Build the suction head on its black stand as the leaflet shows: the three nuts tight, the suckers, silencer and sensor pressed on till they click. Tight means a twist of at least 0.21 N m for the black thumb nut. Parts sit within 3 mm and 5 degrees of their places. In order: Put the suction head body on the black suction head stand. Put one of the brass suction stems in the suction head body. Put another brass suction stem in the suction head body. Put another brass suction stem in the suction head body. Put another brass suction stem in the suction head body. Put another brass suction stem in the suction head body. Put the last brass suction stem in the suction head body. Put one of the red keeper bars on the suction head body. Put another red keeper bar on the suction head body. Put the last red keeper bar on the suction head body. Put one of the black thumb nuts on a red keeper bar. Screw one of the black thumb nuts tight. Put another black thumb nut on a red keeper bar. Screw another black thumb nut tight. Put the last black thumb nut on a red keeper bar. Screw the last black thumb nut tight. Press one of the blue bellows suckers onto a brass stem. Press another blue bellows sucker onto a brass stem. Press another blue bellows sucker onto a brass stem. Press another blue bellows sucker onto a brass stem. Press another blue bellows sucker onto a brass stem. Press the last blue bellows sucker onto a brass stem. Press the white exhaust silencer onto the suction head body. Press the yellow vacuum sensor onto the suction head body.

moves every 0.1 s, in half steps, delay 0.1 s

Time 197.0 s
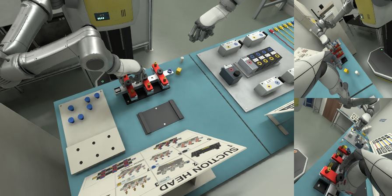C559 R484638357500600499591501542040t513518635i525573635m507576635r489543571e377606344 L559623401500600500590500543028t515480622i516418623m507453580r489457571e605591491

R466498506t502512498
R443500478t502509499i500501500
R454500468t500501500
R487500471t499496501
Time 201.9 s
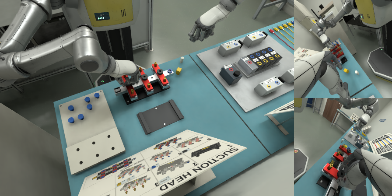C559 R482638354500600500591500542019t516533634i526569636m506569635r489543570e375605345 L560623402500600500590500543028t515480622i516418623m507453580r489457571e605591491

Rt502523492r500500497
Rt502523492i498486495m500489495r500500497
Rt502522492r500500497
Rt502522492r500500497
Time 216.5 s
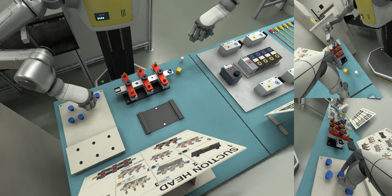C559 R441649334500600500600500492007t516534634i517567635m507548569r489545561e335609367 L560623402500600500590500543028t515480622i516418623m507453580r489457571e605591491

R518424509t501518494e516458478
R538416515t501518494
R564426522t501518494
R584448526t501518494
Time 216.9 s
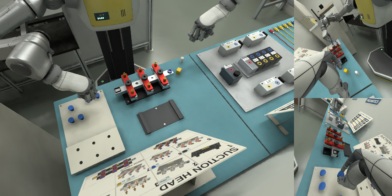C559 R449633336500600500600500492007t516534634i517567635m507549568r489546561e341601360 L560623402500600500590500543028t515480622i516418623m507453580r489457571e605591491

R594468531t501518494
R599480534t501518494i503482493
R599484536t501518494
R599486536t500518494
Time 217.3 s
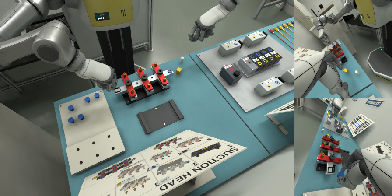C559 R470628343499600500600501492007t516534634i517567635m507549568r489546561e361602349 L560623402500600500590500543028t515480622i516418623m507453580r489457571e605591491

R599488536t501518494
R599488534t500518495
R601486533t500518495
R601486533t500518494i503482494
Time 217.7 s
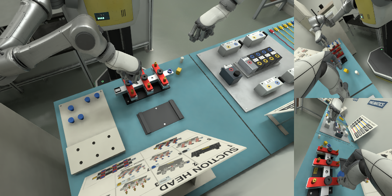C559 R492625350499600500600501492008t516534634i517566635m507549568r489546561e384601343 L560623402500600500590500543028t515480622i516418623m507453580r489457571e605591491

R599488534t501519494i503483494
R597490534t501519493
R590496532t501519494
R575502525t501519494
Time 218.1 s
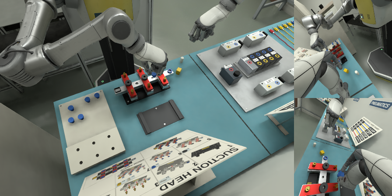C559 R514624357498600500600502492007t516534634i517567635m507549568r489546561e406599342 L560623402500600500590500543028t515480622i516418623m507453580r489457571e605591491

R550510518t501518494
R522514510t501518494
R503512503t501518494
R498506501t501518494
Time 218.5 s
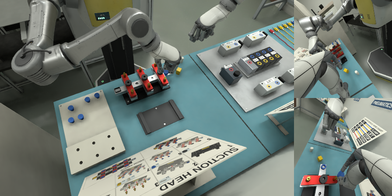C559 R521626359499600500600501492007t516534634i517567635m507549568r489546561e412600342 L560623402500600500590500543028t515480622i516418623m507453580r489457571e605591491

Rt501518494
Rt501518494
Rt501518494
Rt501518494
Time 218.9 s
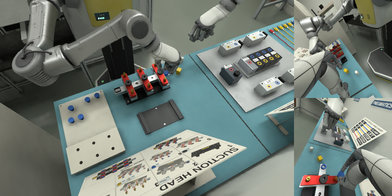C559 R521627359499600500600500492007t516534634i517567635m507549568r489546561e412601343 L560623402500600500590500543028t515480622i516418623m507453580r489457571e605591491

Rt500518494
Rt500519494
Rt500519494
Rt500518494
Rt500518494
Rt500519494
Rt500519494
Rt500519494
R498498501501500502500t500519494
R497500499502500506500t500519494
R496504501501500508500t500519494
R495506504500500506500t500519494
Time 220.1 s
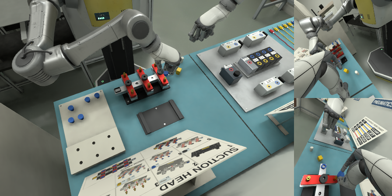C559 R521627359497600501600503492007t516534634i517567635m507549568r489546561e414600343 L560623402500600500590500543028t515480622i516418623m507453580r489457571e605591491

R497506503t500519494
R498506501t500519494
R497504499t500519494
R499504498t500519494
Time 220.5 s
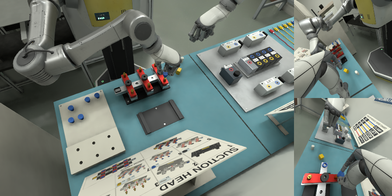C559 R520629359495600501600506492007t516534634i517567635m507549568r489546561e414600343 L560623402500600500590500543028t515480622i516418623m507453580r489457571e605591491

R500504500t500519494
R499504503t500519494
R496504501t500519494
R496502501t500519494
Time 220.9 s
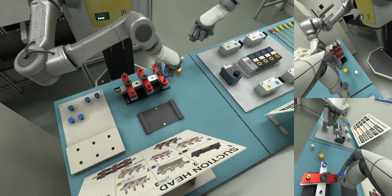C559 R521630359494600501600506492007t516534634i517567635m507549568r489546561e414601343 L560623402500600500590500543028t515480622i516418623m507453580r489457571e605591491

Rt500519494
Rt500519494
Rt500519493
Rt500519493
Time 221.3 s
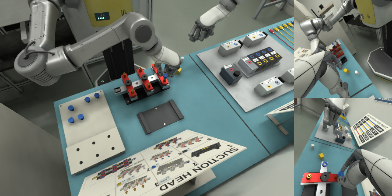C559 R521630359494600501600506492007t516534634i517567635m507549568r489546561e414601343 L560623402500600500590500543028t515480622i516418623m507453580r489457571e605591491

R496502501t500519493
R496506501t500519494
R498506501t500519494
R499504503t500519494
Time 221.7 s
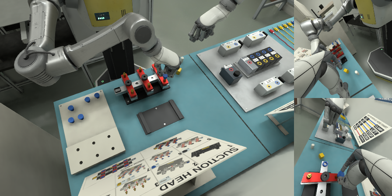C559 R521631359495600500600505492007t516534634i517567635m507549568r489546561e414602343 L560623402500600500590500543028t515480622i516418623m507453580r489457571e605591491

Rt500519494
R496500501t500519494
R496494501t500519494
R498492501t500519494
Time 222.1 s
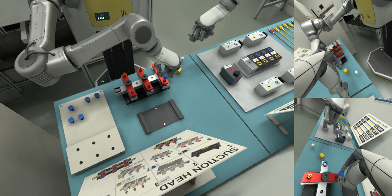C559 R521631359494600501600506492007t516534634i517567635m507549568r489546561e414602343 L560623402500600500590500543028t515480622i516418623m507453580r489457571e605591491

Rt500518494
Rt500519494
R496494501t500519494
Rt500519494
R496492501500500500500t499509497i501491497
Rt500499500i500499500
Ri500500499
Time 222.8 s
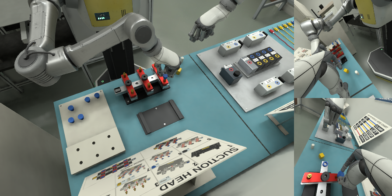C559 R521631359494600501599506492008t516534634i517568635m507549568r489546561e414601343 L560623402500600500590500543028t515480622i516418623m507453580r489457571e605591491

Rt500499500i500500499
Rt500499500
Rt500498500i500501500
R498492501t499494500i500505501m500500501
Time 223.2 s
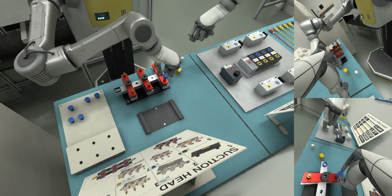C559 R520630359494600501599506492011t516532634i517570635m507549568r489546561e414601343 L560623402500600500590500543028t515480622i516418623m507453580r489457571e605591491

R496478501t499491500i500510501m500500502r500498505
R481466500t499490500i500511500m500498508r500499506
R455462497i500507500m500498508r500499506
R426472492499500498500m500499508r500499506
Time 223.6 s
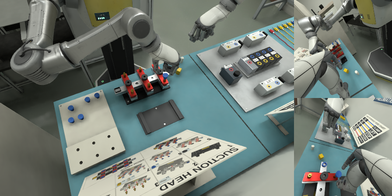C559 R516624358494600500599506492025t514523634i517580635m507547575r489545566e410598342 L560623402500600500590500543028t515480622i516418623m507453580r489457571e605591491

R406492488m500500505
R397506486501500497500
R395514485m500500502r500500501
R393518488500500500500
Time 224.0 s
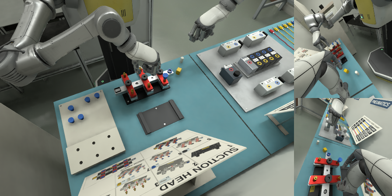C559 R493625354497600500600503491027t514521634i517581635m507547580r489544571e389601342 L560623402500600500590500543028t515480622i516418623m507453580r489457571e605591491

R393518488500500500500
R393518488
R395518485501500497500
R395518485
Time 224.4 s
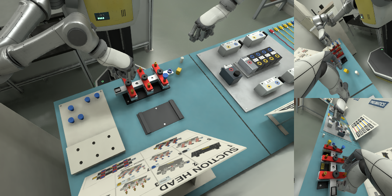C559 R474629352499600500600501491027t514521634i517581635m507547580r489544571e365604348 L560623402500600500590500543028t515480622i516418623m507453580r489457571e605591491

R395520487
R400528488500498500500
R406542488e404498560
R424552491502500499500e423508556
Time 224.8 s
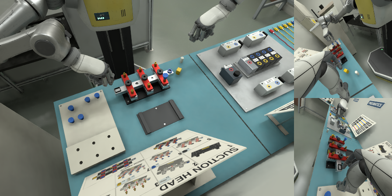C559 R453635349500600499600500492027t514521634i517581635m507547580r489544571e342604360 L560623402500600500590500543028t515480622i516418623m507453580r489457571e605592491

R452556494e455518537
R476550497e479524521
R491536499
R498516501
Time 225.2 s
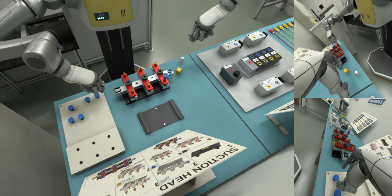C559 R446645348500600501600500492027t514521634i517581635m507547580r489544571e336608366 L560623402500600500590500543028t515480622i516418623m507453580r489457571e605591491

hold
hold
hold
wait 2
R499512503t500503500i499497500
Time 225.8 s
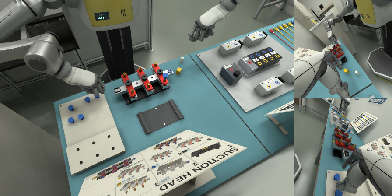C559 R446646348500600501600500492027t514521634i517581635m507547580r489544571e336608366 L560623402500600500590500543028t515480622i516418623m507453580r489457571e605591491

R499526503t501506500i500494500
R499530503t502509500i500491500
R499526503497500499500t501510500i500489500
R499520503t501509501i500490500
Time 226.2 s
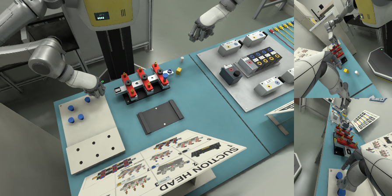C559 R446652348500600500600500492014t515530634i516572636m507547580r489544571e336612367 L560623402500600500590500543028t515480622i516418623m507453580r489457571e605591491

R499512503t500502500i500496499
Rt501509497i502489496m500500497r500500498
Rt502517494i503483494r500500497
Rt502518494i503483495m500500496
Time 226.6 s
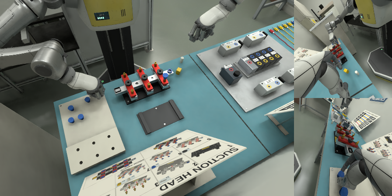C559 R446654348500600500600500492007t516534633i517567634m507547578r489544569e335613368 L560623402500600500590500543028t515480622i516418623m507453580r489457571e605591491

Rt501517495i502484495m500500497r500500497
Rt501518494m500500497r500500497
Rt501518494m500500497
Rt502518494m500500497r500501497e501494497
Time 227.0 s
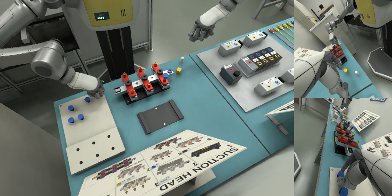C559 R446654348500600500600500492007t516534633i517566635m507547574r489544565e335613368 L560623402500600500590500543028t515480622i516418623m507453580r489457571e605591491

Rt502517494m500500497r500501497e498460492
Rt502517494m500500497e496424487
R499498503t502517494m500500497r500501497e496418489
Rt501517495m500500497e503416489
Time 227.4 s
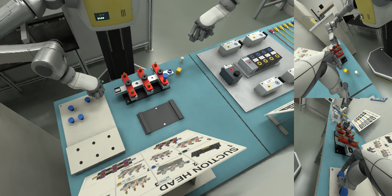C559 R446654348500600499600500492007t516534633i517566635m507547571r489545562e334601366 L560623402500600500590500543028t515480622i516418623m507453580r489457571e605591491

Rt501517495m500501498r500501498e503418491
Rt501517495m500501498r500501499e510428493
Rt502517494m500501499e510428493
Rt502517494e515430493
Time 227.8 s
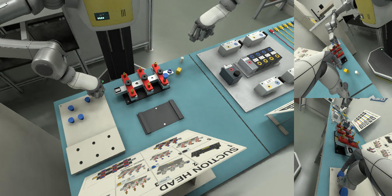C559 R446654348500600499600500492007t516534633i517566635m507548568r489546560e336584364 L560623402500600500590500543028t515480622i516418623m507453580r489457571e605591491

Rt502517494e519434494
Rt501517495e523438495
Rt501517495e525438494
Rt501517495e530440495
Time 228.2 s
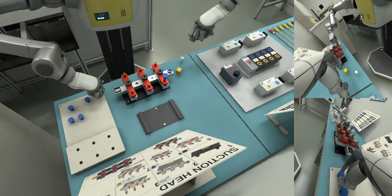C559 R446654348500600499600500491007t516534633i517566635m507548568r489547560e340571363 L560623402500600500590500543028t515480622i516418623m507453580r489457571e605591491

R499498503t502517494e530442495
Rt502517494e534444495
R499490503t501517494
R499478503t501517494
